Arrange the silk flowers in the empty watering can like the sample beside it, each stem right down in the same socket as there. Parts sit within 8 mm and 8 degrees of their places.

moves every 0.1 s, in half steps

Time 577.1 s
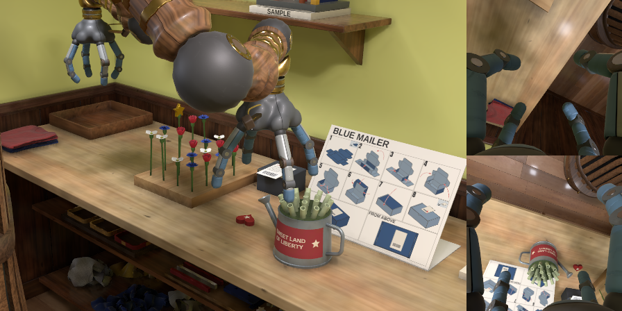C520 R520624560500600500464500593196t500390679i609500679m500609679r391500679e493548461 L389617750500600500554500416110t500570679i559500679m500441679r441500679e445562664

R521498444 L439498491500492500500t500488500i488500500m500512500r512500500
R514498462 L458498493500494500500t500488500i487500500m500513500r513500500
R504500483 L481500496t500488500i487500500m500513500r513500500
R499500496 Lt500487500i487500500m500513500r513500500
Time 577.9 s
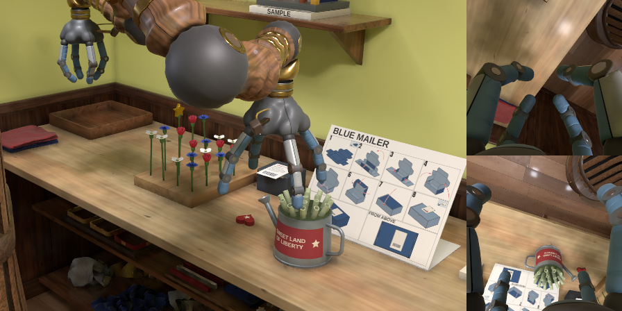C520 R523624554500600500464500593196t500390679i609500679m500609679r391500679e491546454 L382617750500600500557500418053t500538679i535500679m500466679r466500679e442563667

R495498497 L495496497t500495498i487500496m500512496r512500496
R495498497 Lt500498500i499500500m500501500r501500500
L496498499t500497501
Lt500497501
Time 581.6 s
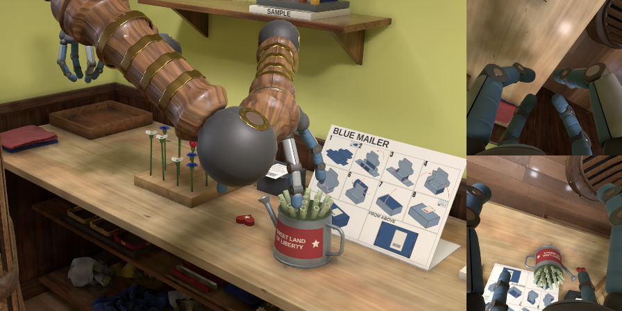C520 R522624554500600500464500593196t500390679i609500679m500609679r391500679e502572453 L381616749500600500557500418046t500533679i532500679m500468678r468500678e450585683

Le521474504
Le534456507
Le537450508
Le535448509
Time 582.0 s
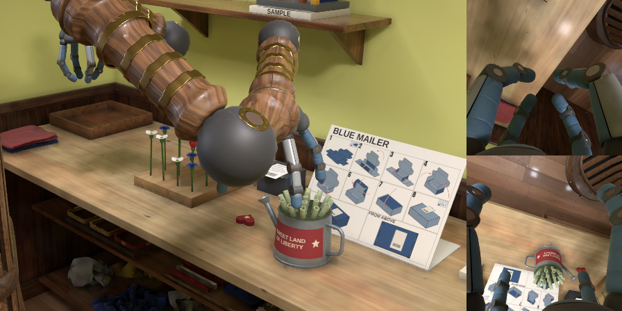C520 R522624554500600500464500593196t500390679i609500679m500609679r391500679e502572453 L381617749501600500557500418046t500533679i532500679m500468678r468500678e456577685

Le535446509
Le533444509
Le528446508
Le526442509
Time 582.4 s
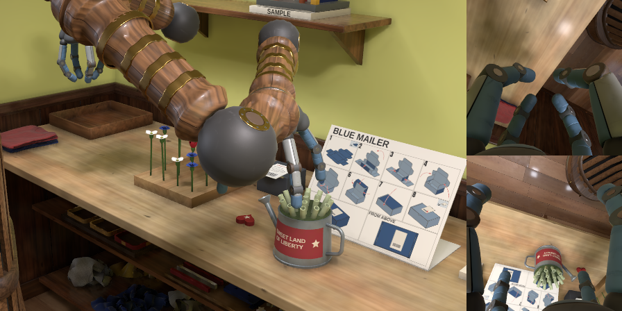C520 R522624554500600500464500593196t500390679i609500679m500609679r391500679e502572453 L381617749501600500557500418046t500533679i532500679m500468678r468500678e462564689

Le526440509
Le523440509
Le521440510
Le519438510
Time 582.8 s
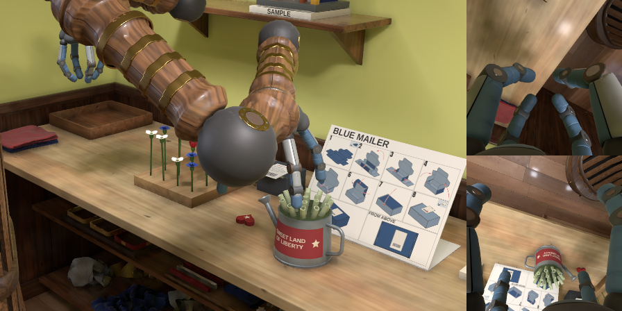C520 R522624554500600500464500593196t500390679i609500679m500609679r391500679e502572453 L381617749501600500557500418046t500533679i532500679m500468678r468500678e466551692

Le516438509
L498498498e512436510
Le510442508
hold
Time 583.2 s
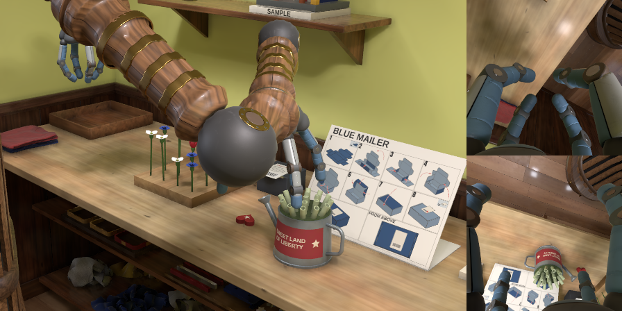C520 R522624554500600500464500593196t500390679i609500679m500609679r391500679e502572453 L381617749501600500557500418046t500533679i532500679m500468678r468500678e468537695

hold
hold
hold
B500500497
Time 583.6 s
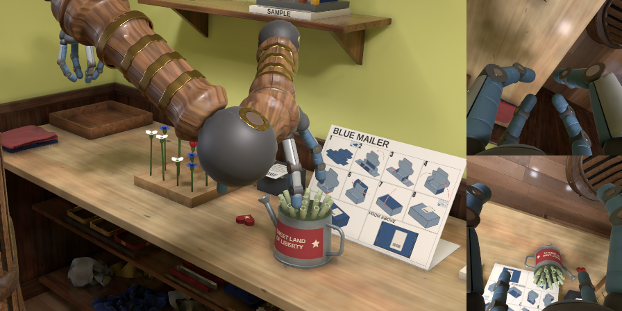C520 R522624554500600500464500593196t500390679i609500679m500609679r391500679e502572453 L381617749500600500557500418046t500533679i532500679m500468678r468500678e468536695

B500501489
B500502479
B500503469
B500503459
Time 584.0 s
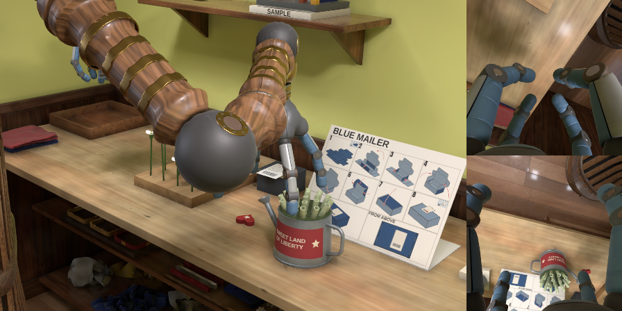C520 R521624544500600500471500596196t500390679i609500679m500609679r391500679e495572447 L395617750500600500550500414046t500533679i532500679m500468678r468500678e476537691

B500504450
B500504442
B500505435
B500506430
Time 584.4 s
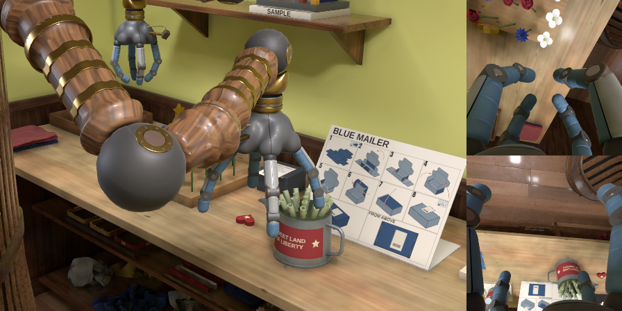C520 R514624521500600500489500599196t500390679i609500679m500609679r391500679e472572432 L429617747500600500534500406046t500533679i532500679m500468678r468500678e496537675

R498500498 B500506426
B500506423
B500506422
B500506422
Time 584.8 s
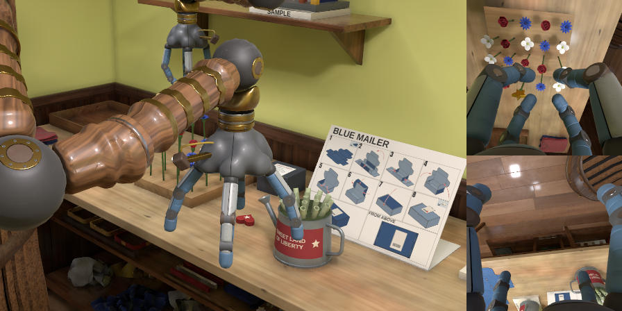C520 R500624495500600500513500599196t500390679i609500679m500609679r391500679e438572418 L470617734500600500511500401046t500533679i532500679m500468678r468500678e518537649

B500506424
B499506427
B500505431
B500505437
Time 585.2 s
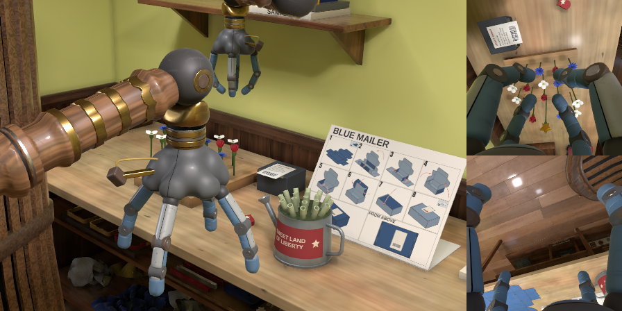C520 R481624474500600500534500594196t500390679i609500679m500609679r391500679e403572412 L504616714500600500489500401046t500533679i532500679m500468678r468500678e533537619

B500504445
B500504453
B500503461
B500502471
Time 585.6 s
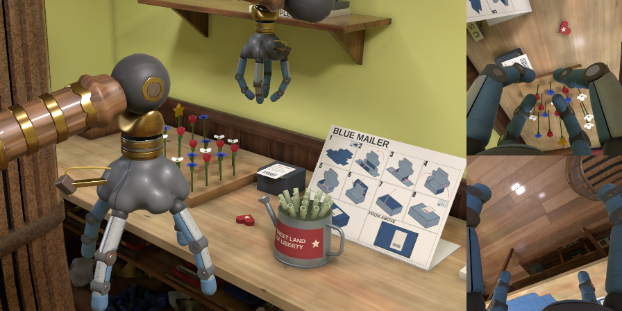C520 R468624463500600500547500588196t500390679i609500679m500609679r391500679e380572412 L523617698500600500475500403046t500533679i532500679m500468678r468500678e539537598

B500501482
B500501492
hold
hold
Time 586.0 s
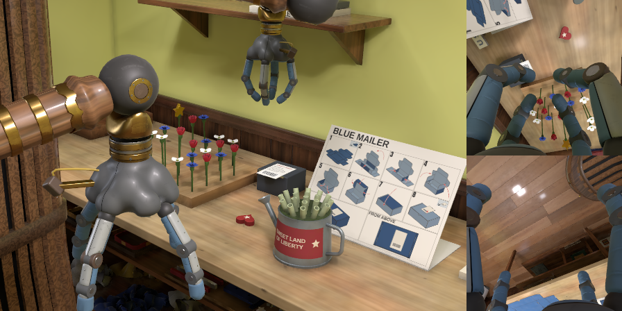C520 R465624461500600500549500587196t500390679i609500679m500609679r391500679e375572413 L526616695500600500473500404046t500533679i532500679m500468678r468500678e540537593

hold
hold
hold
L483510516502498500500
L466524534502496502500
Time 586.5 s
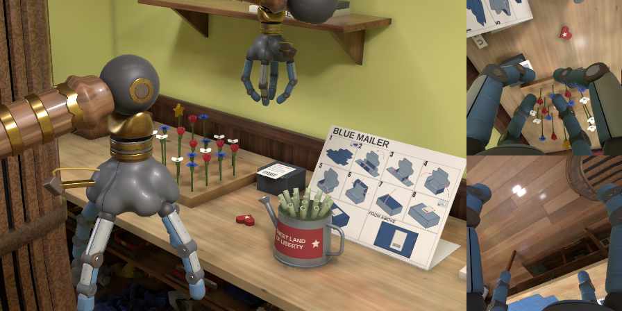C520 R466624461500600500549500587196t500390679i609500679m500609679r391500679e375572413 L525617696500600500474501404046t500533679i532500679m500468678r468500678e540538594

L451538549502494502500
L444546561504492501500e499536553
L439552566509490502500e495540554
L437554569509488502500e491548555
